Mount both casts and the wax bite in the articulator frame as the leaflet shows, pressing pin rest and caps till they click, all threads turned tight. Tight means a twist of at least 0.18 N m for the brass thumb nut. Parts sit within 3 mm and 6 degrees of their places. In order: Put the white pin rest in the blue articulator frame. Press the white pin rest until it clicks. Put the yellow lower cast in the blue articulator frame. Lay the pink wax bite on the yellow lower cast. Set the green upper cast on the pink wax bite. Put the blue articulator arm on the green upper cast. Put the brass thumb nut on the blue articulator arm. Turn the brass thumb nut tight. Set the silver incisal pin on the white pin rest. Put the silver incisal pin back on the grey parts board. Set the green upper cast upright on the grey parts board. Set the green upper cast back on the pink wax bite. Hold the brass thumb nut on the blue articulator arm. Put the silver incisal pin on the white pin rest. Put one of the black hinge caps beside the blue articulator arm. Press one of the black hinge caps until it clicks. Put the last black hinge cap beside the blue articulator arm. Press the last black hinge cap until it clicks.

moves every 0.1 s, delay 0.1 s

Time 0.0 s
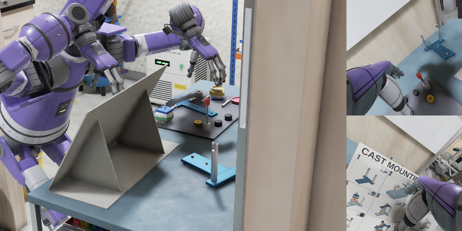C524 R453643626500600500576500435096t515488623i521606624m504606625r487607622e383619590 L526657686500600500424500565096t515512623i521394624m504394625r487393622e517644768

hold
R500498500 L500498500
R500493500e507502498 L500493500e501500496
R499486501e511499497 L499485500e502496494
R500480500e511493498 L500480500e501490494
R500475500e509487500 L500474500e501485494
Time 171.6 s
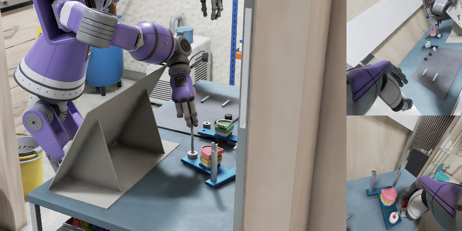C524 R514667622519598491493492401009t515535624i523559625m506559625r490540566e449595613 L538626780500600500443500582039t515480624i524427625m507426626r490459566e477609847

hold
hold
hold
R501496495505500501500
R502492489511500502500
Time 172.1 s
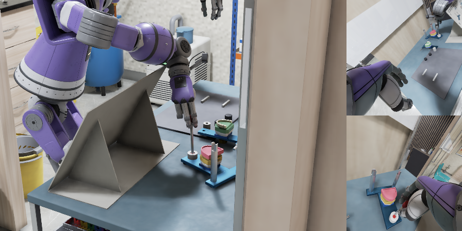C524 R514668622518598492493493401009t515535624i523559625m506559625r490540566e448595612 L538626780500600500443500582039t515480624i524427625m507426626r490459566e477609847

R503489485515500503500
R502487487514500503500
R502478494510500502500m500500501
R503472504e497490500
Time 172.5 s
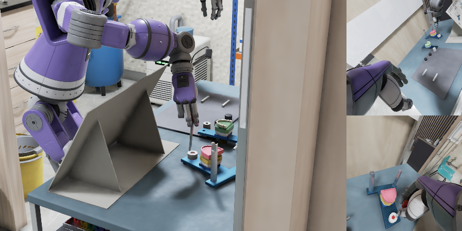C524 R514663618515598510492511401009t515535624i523559625m506559625r490540566e441594610 L538626780500600500443500582039t515480624i524427625m507426626r490459566e477609847

R507477522501498500500e509488504
R510489538500497500500m501499500e524489510
R512499546500497500500e531493513
R513502547500497500500e534493516
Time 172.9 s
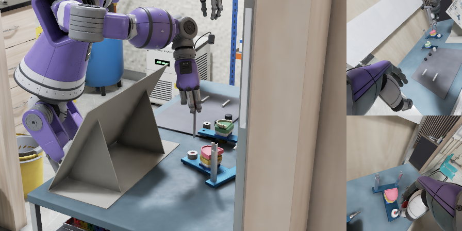C524 R517655628515598513495513401010t515534624i523559625m506560626r490540566e449589613 L538626780500600500443500582039t515480624i524427625m507426626r490459566e477609847

R512503546500497500500m500499499e533494517
R512502546500497500500e534494520
R512502546500497500500m500498499
R513502547501497500500
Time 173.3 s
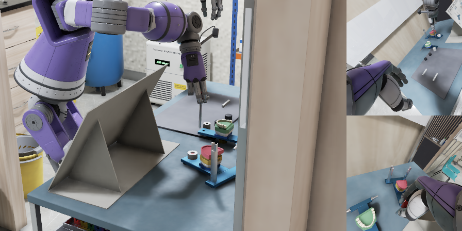C524 R523656647514598513499513401010t515534624i523559625m507559625r490540566e463587621 L538626780500600500443500582039t515480624i524427625m507426626r490459566e477609847

R513504546501497500500t500501500m499498499
R512506543e530501526
R508513531500498500500e522503520
R504518518e514506513
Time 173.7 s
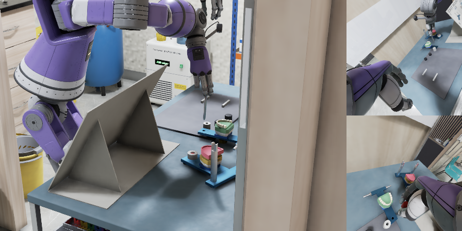C524 R528658665514598514502513401010t515534625i523559625m506559625r490540566e475588630 L538626780500600500443500582039t515480624i524427625m507426626r490459566e477609847

R501514506
hold
Rm500499500
R500500500t500502500
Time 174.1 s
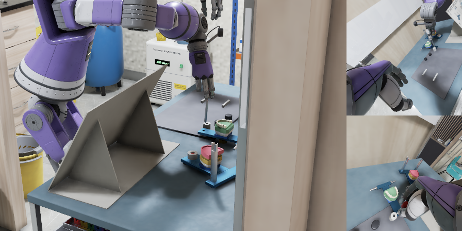C524 R529663668513598514503514401009t515534625i523559625m506559625r490540566e477589632 L538626780500600500443500582039t515480624i524427625m507426626r490459566e477609847

hold
R499501501502500498500
R498501502503500495500t500501499
R497501502504500493500
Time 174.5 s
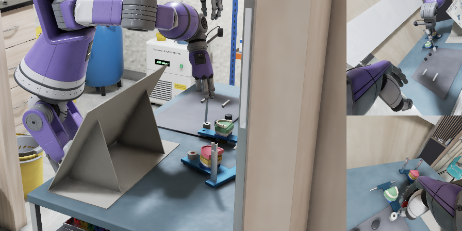C524 R529663668515598515504515401009t515535625i523559625m506559626r490540566e476590631 L538626780500600500443500582039t515480624i524427625m507426626r490459566e477609847

R497501501504500494500m501499499
hold
hold
R500500501500500499500
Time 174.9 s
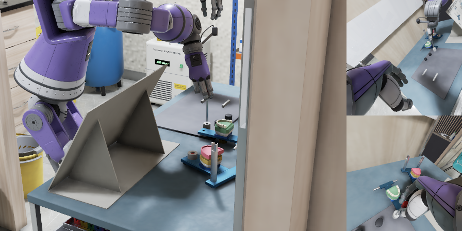C524 R528663669522596519505518402009t515535624i523559625m507559625r490540566e473591628 L538626780500600500443500582039t515480624i524427625m507426626r490459566e477609847

hold
R500500500500500500500
hold
Rt500502500m499499499
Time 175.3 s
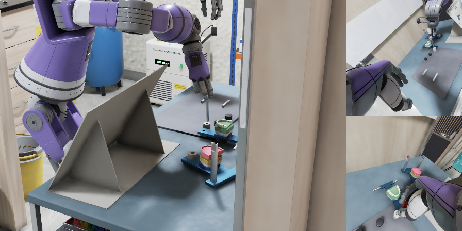C524 R528663669522596519505518402009t515535624i523559625m507559625r490540566e473591628 L538626780500600500443500582039t515480624i524427625m507426626r490459566e477609847

hold
hold
hold
Rt500501500m500498500
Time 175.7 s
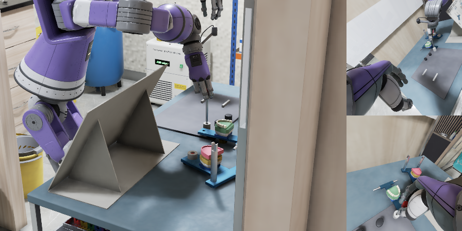C524 R528663669522596519505519402009t515535624i523559625m506559625r490540566e473591628 L538626780500600500443500582039t515480624i524427625m507426626r490459566e477609847

R500501500
R500504501
R500507501
R500510500
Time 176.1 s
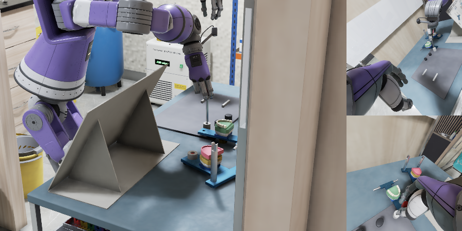C524 R528665669522596519505519402009t515535625i523559625m506559625r490540566e474592629 L538626780500600500443500582039t515480624i524427625m507426626r490459566e477609847

R500510499
R500511500t500501499
R500511500
R500511500
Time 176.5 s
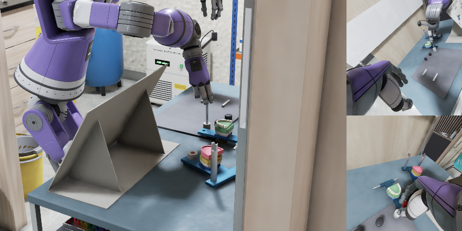C524 R528669669522596519505518402009t515535624i523559625m506559625r490540566e475594629 L538626780500600500443500582039t515480624i524427625m507426626r490459566e477609847

R501508500
R500504500
hold
hold
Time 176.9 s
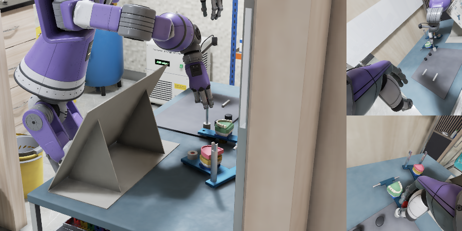C524 R528672669522596519505518402009t515535624i523559625m506559625r490540566e475595629 L538626780500600500443500582039t515480624i524427625m507426626r490459566e477609847

R500500500
Rt500495500i500506500m500505500
Rt500487500i500511501m500512500
R500499500t500481500i500516500m500520499
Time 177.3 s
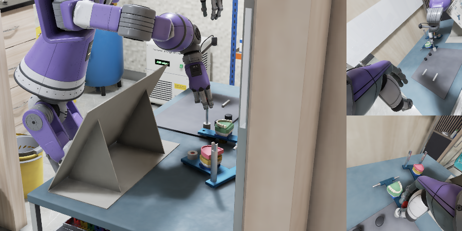C524 R528672669522596519505518402018t515530624i523564625m506563625r490540566e475595629 L538626780500600500443500582039t515480624i524427625m507426626r490459566e477609847

Rt500481500i500517500m500520500
Rt500483500i500518500m500518500
Rt500486500i500515500m500513500
hold
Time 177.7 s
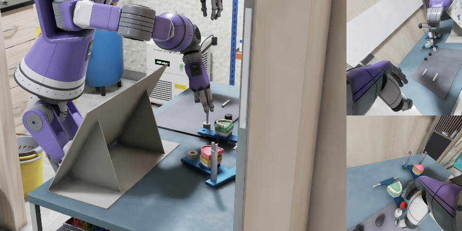C524 R528671669522596519505518402063t515508624i523586626m506587625r490540566e475595629 L538626780500600500443500582039t515480624i524427625m507426626r490459566e477609847

hold
hold
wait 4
R500499500
R500494500
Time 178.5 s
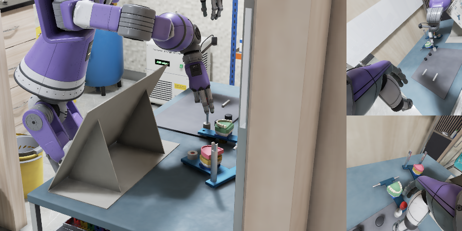C524 R528671669522596519505518402071t515503624i523589625m506590625r490540566e475595629 L538626780500600500443500582039t515480624i524427625m507426626r490459566e477609847

R500484500e499489501
R501476499500501501500
R503470497499503502500
R507475492498508504500
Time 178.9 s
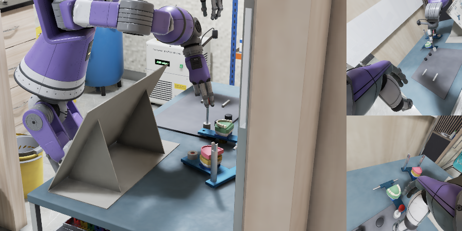C524 R529663668521596518503518402071t515503624i523589625m506590625r490540566e474590629 L538626780500600500443500582039t515480624i524427625m507426626r490459566e477609847

R513486486496515507500
R518497481495520510500
R519501479494521511500
R519503479494521511500
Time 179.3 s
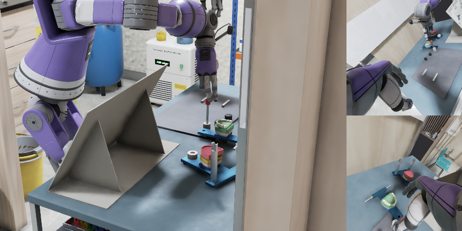C524 R534659662514599510480512403071t515503624i523589625m506590625r490540566e478589633 L538626780500600500443500582039t515480624i524427625m507426626r490459566e477609847

R518507479494521511500e522508529
R515512482495518509500
R511517489497511505500
R505517494498505502500
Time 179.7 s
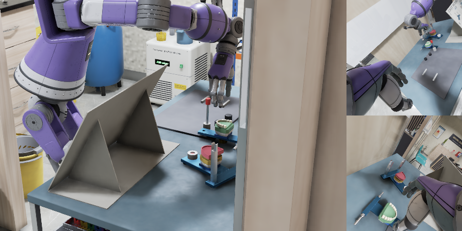C524 R540664653500600501453501412071t515503624i523589625m506590625r490540566e488594645 L538626780500600500443500582039t515480624i524427625m507426626r490459566e477609847

R501510498499502500500
hold
R500500500
hold
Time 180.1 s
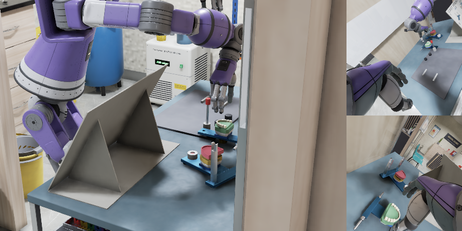C524 R540666653500600500451500413071t515503624i523589625m506590625r490540566e488596646 L538626780500600500443500582039t515480624i524427625m507426626r490459566e477609847

R501505499
R503514498
R505523497
R506529497
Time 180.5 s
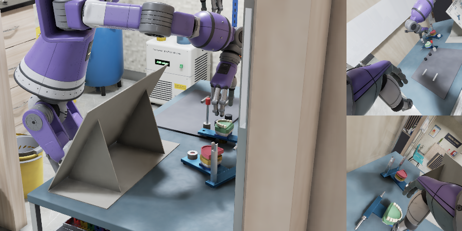C524 R541671652500600500451500413071t515503624i523589625m506590625r490540566e489599647 L538626780500600500443500582039t515480624i524427625m507426626r490459566e477609847

R504529498
R502524499
R501518500
R500515500
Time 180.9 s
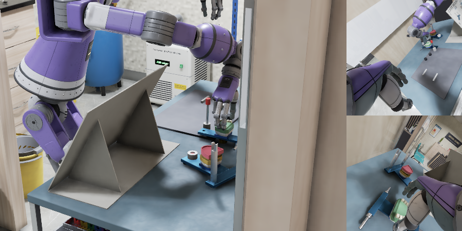C524 R543681651500600500451500413071t515503624i523589625m506590625r490540566e490605649 L538626780500600500443500582039t515480624i524427625m507426626r490459566e477609847

R500512500e501504504
R500506500
hold
hold
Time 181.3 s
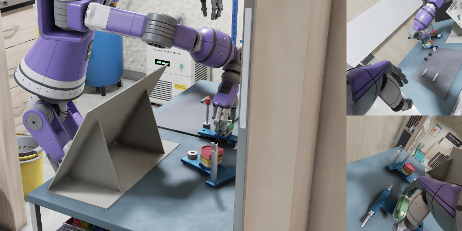C524 R543685652500600500451500413071t515503624i523589625m506590625r490540566e491607651 L538626780500600500443500582039t515480624i524427625m507426626r490459566e477609847

hold
Rt500506500i500495500m500495500 Lt500505500i500494500m500495500
Lt500509500i500490500m500491500
Rt500506500i500495500m500495500
Rt500505500i500495500m500495500
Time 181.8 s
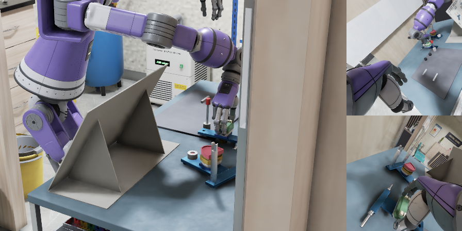C524 R543685652500600500451500413061t515509624i523585625m506585625r490540566e491607651 L538626780500600500443500582054t515487624i524418625m507419626r490459566e477609847

Rt500505500i500495500m500495500 Li500499500
Rt500504500i500495500m500495500
Rt500499500i501500500m500499500
Rt500510500i500496500m500496500r500500499
Rt501521497i499491499m500492498r500500497
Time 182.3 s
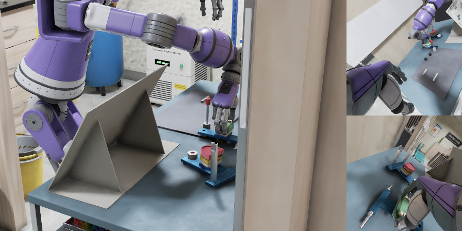C524 R542685651500600500451500413055t515511624i524582625m506582625r490540566e490607651 L538626780500600500443500582057t515489624i524417625m507417626r490459566e477609847

Rt502530494i499485498m500487497
R500497499m500487497r500500497 L501501497498497504500
R498491497t502529494i499483498m500485497r500500497 L502503491495492512500
R498481495 L503505486493488518500
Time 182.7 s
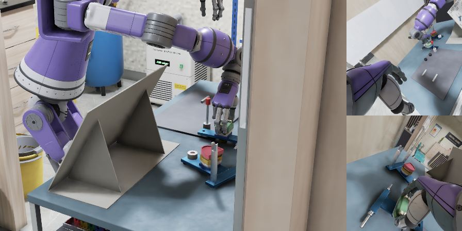C524 R542684651500600500451500413052t515514624i524581625m506581625r490540562e490606650 L538627779493600497439498579057t515489624i524417625m507417626r490459566e479610846

R498472495r500500497 L503506483492486522500
R498464497r500501497 L502506483491485522500
R498458498 L502507483491485523500
R499455500t503530493r500501497e496474494 L502507484491485523500
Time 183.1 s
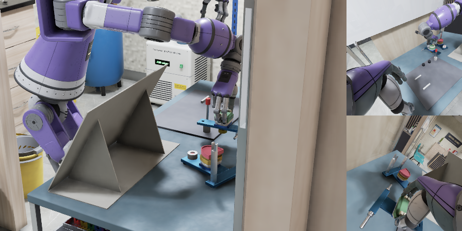C524 R541670650501600500451500413052t515513624i524580626m507581625r490541559e488599646 L538629771465592481427485566057t515489624i524417625m507417626r490459566e486613840

R500455500e497474497 L503508484491485522500
R500456501501500500500e496473498 L503508484491485522500
R499455504503499499500r500501499e493469497 L502508484491485522500
R497458511507497496500e488468492 L501508484491484522500
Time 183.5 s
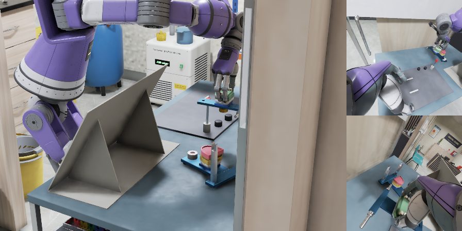C524 R541652650501600502452502412052t515514624i524581626m507581625r490542556e486587644 L538631764444573461422467553057t515489624i524417625m507417626r490459566e490617836

R494465520512494493500 L500509484491484522500
R492474527517492490500 L500508484491485522500
R491484531520491488500 L500509483491485523500
R491490533521490487500 L500509483490485523500
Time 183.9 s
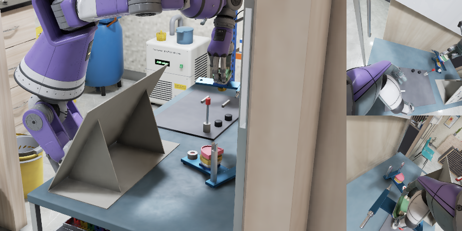C524 R539641661514596523463526411052t515514624i524581626m507581625r490542556e478580636 L538634756435547441425448541057t515489624i524417625m507417626r490459566e490621834

R491493533521490488500 L500509483490484523500
R491493532520491488500 L499509484491484522500
R491494532521491488500 L498509484491485522500
R491494533521490487500t504529493m499485496r500501500 L498509483491485523500e493508502
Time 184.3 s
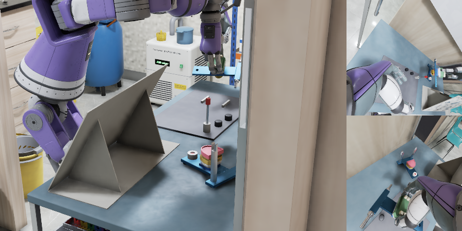C524 R536638676525582551482555419052t515514624i524581626m507581625r490542556e470583627 L537636749440518422437430533057t515489624i524417625m507417626r490459566e488626834

R492494533521490487500 L498508482491485522500
R493494533521491488500 L498508483491485522500
R493496533521491488500 L497510483491485523500
R493495533521490488500 L497508483491485522500
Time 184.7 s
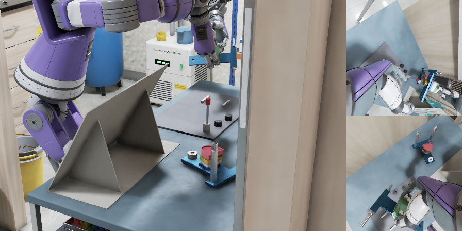C524 R534635690530560574504577436052t516514624i524581626m506581625r490543556e463589621 L537638741456490411455416531057t515489624i524417625m507417626r490459566e485630835

R493495534522490487500 L497508483492485521500
R493495532520491488500 L498506487494489516500
R494497529518492489500 L499503493496494509500
R496497521513494492500
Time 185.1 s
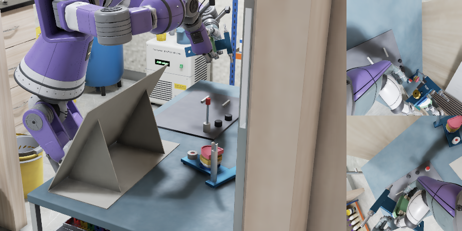C524 R531632703528536589523588458052t516514624i524581626m506581625r490543556e460594618 L537640735474475407470410533057t515489624i524417625m507417626r490459566e482633835

R499499511508497495500 L500500501
R500499503
hold
Rt502529494i498483497
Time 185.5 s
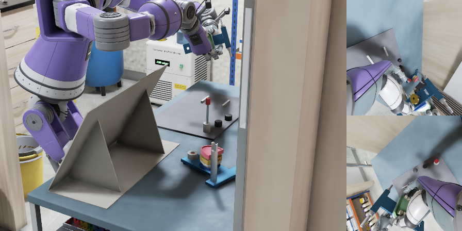C524 R531632707526526593530590467052t516514624i524581626m506581625r490543556e458598617 L537640735475474407471410533057t515489624i524417625m507417626r490459566e482633835

hold
hold
L500500499
hold
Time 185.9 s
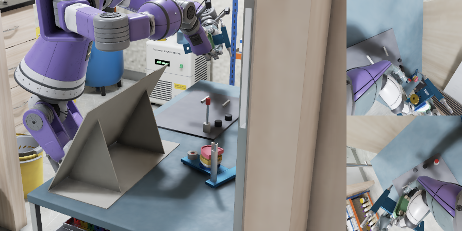C524 R531632707526526593530590467052t516514624i523581625m506580625r490543556e459598617 L537640735475474407470410533057t515489624i524417625m507417626r490459566e482633835

hold
L500499500
hold
L500499499
L498498492
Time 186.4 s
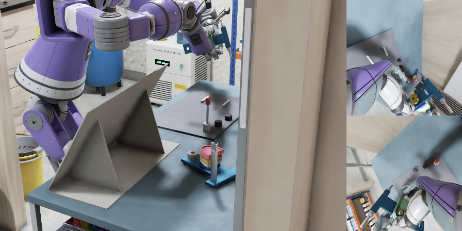C524 R531632707526526593530590467052t516514624i523581625m506580625r490543556e459598617 L537640735475474407470410533057t515489624i524417625m507417626r490459566e482633835

L495495483500499500500
L493492475
Rt501529494m501486497 L492491473500499500500
L493492474500499501500
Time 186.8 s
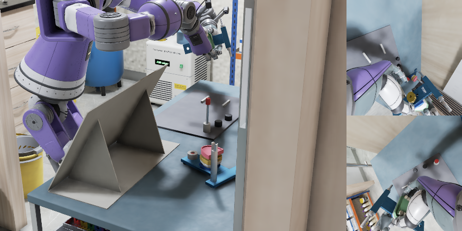C524 R531632707526526593530590467052t516514624i523581625m506580625r490543556e459598617 L535638728475474407470410533057t515489624i524417625m507417626r490459566e485633833

L493493477500499501500
L495494481
L496496485
Rt504529494 L497497488e507497496
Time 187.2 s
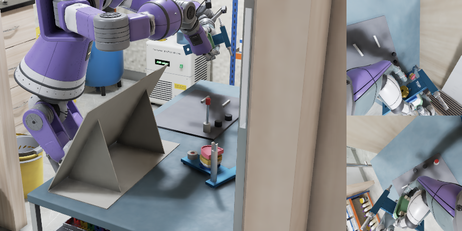C524 R531632707526526593530590467052t514514624i524580625m507581625r490543556e459598617 L532635719477474406471410533057t515489624i524417625m507417626r490459566e488634829

L497497490
L499497494
L499499497
hold
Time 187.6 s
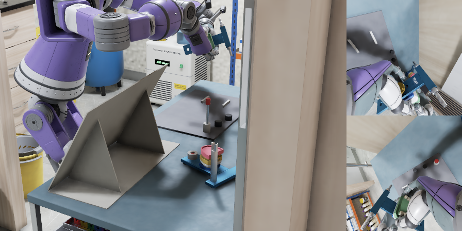C524 R531632707526526593530590467052t514514624i524580625m507581625r490543556e459598617 L532634716477474406471410533057t515489624i524417625m507417626r490459566e490633828

hold
Rt505530494 L500500500498499498500t500497500i500502500m500503500
L500501500497498497500t500494500i500505500m500505500
Li500505500m500505500
